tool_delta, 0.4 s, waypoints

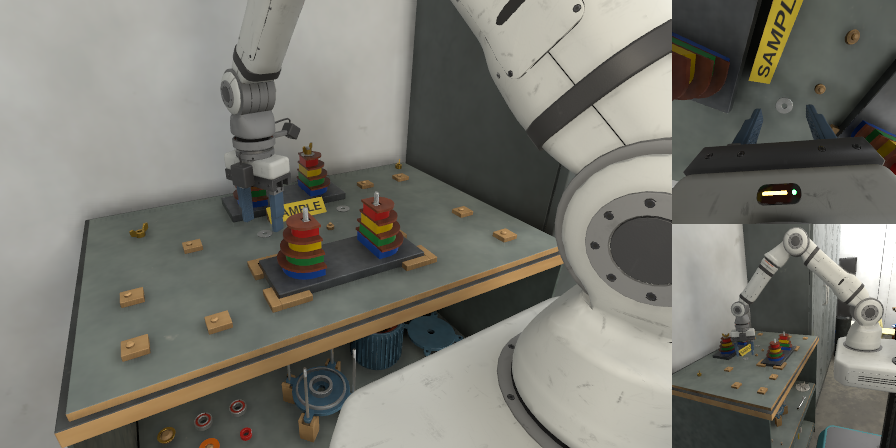R -138 327 653, 0 100 -1, 83 0 -56, 62. Base. Camera 372, -1 46 89, 100 1 0

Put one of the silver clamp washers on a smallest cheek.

R501500523499500500482
